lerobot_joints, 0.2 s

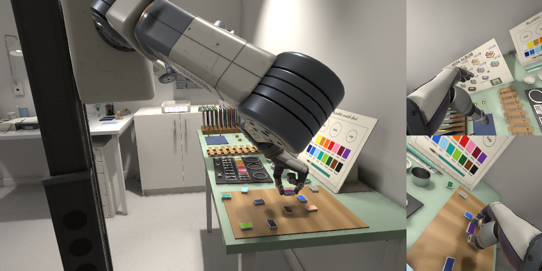R joints 47 53 -88 115 13 -72 96, 468 -227 49, 0 0 -100, 96 -28 0, 13, tips 15 28 124, 15 68 125, 7 44 66, -10 40 58, -21 40 53. L joints 57 49 -38 113 50 -94 42, 570 258 348, 0 0 -100, -100 0 0, 96, tips 15 12 123, 21 -106 124, 4 -106 125, -13 -107 122, -28 -104 102. Torso joints 780. Base. Camera 36 -726 398, 32 91 -28, 94 -34 -3
{"right_j1.pos": 47.4, "right_j2.pos": 52.9, "right_j3.pos": -88.2, "right_j4.pos": 114.7, "right_j5.pos": 13.2, "right_j6.pos": -72.5, "right_j7.pos": 96.0, "right_grip.pos": 14, "right_thumb_x.pos": 14.7, "right_thumb_y.pos": 27.5, "right_thumb_z.pos": 124.1, "right_index_x.pos": 15.1, "right_index_y.pos": 68.0, "right_index_z.pos": 124.9, "right_middle_x.pos": 6.8, "right_middle_y.pos": 43.6, "right_middle_z.pos": 66.2, "right_ring_x.pos": -9.6, "right_ring_y.pos": 39.9, "right_ring_z.pos": 58.5, "right_little_x.pos": -21.3, "right_little_y.pos": 39.6, "right_little_z.pos": 53.3, "left_j1.pos": 56.6, "left_j2.pos": 49.3, "left_j3.pos": -38.4, "left_j4.pos": 112.6, "left_j5.pos": 50.3, "left_j6.pos": -94.0, "left_j7.pos": 41.8, "left_grip.pos": 100, "left_thumb_x.pos": 15.0, "left_thumb_y.pos": 12.0, "left_thumb_z.pos": 123.1, "left_index_x.pos": 21.1, "left_index_y.pos": -105.6, "left_index_z.pos": 124.2, "left_middle_x.pos": 4.0, "left_middle_y.pos": -106.2, "left_middle_z.pos": 125.3, "left_ring_x.pos": -12.6, "left_ring_y.pos": -106.9, "left_ring_z.pos": 121.5, "left_little_x.pos": -28.2, "left_little_y.pos": -104.4, "left_little_z.pos": 102.2, "t1.pos": 780.1, "forward.pos": 0.0, "left.pos": 0.0, "turn_left.pos": 0.0}

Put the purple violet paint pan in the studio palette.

{"right_j1.pos": 46.5, "right_j2.pos": 44.4, "right_j3.pos": -88.7, "right_j4.pos": 115.1, "right_j5.pos": 11.3, "right_j6.pos": -81.5, "right_j7.pos": 99.2, "right_grip.pos": 0, "right_thumb_x.pos": 15.7, "right_thumb_y.pos": 36.4, "right_thumb_z.pos": 121.9, "right_index_x.pos": 16.3, "right_index_y.pos": 59.1, "right_index_z.pos": 123.0, "right_middle_x.pos": 6.7, "right_middle_y.pos": 43.6, "right_middle_z.pos": 64.6, "right_ring_x.pos": -9.7, "right_ring_y.pos": 40.8, "right_ring_z.pos": 56.8, "right_little_x.pos": -21.2, "right_little_y.pos": 40.4, "right_little_z.pos": 52.4, "left_j1.pos": 56.5, "left_j2.pos": 49.4, "left_j3.pos": -38.4, "left_j4.pos": 112.6, "left_j5.pos": 50.3, "left_j6.pos": -93.8, "left_j7.pos": 41.8, "left_grip.pos": 100, "left_thumb_x.pos": 15.0, "left_thumb_y.pos": 12.0, "left_thumb_z.pos": 123.1, "left_index_x.pos": 21.1, "left_index_y.pos": -105.6, "left_index_z.pos": 124.2, "left_middle_x.pos": 4.0, "left_middle_y.pos": -106.2, "left_middle_z.pos": 125.3, "left_ring_x.pos": -12.6, "left_ring_y.pos": -106.9, "left_ring_z.pos": 121.5, "left_little_x.pos": -28.2, "left_little_y.pos": -104.4, "left_little_z.pos": 102.2, "t1.pos": 780.4, "forward.pos": -0.1, "left.pos": 0.1, "turn_left.pos": 0.0}
